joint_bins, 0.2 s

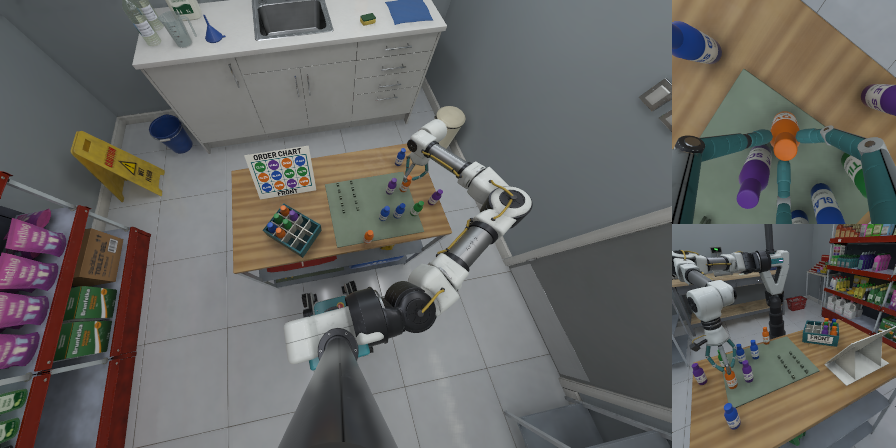R joints 110 66 -119 90 97 -78 -161, 572 -514 918, 0 0 -100, -100 -4 0, 31, tips 0 -22 199, 19 11 200, -19 11 200. Torso joints 355. Base. Camera 62 -25 1855, 36 -8 -93, -24 -97 -1

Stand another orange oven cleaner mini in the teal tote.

127 128 128 128 128 129 128 31 128 131 128 125 127 128 130 127 128 128 128 128 128
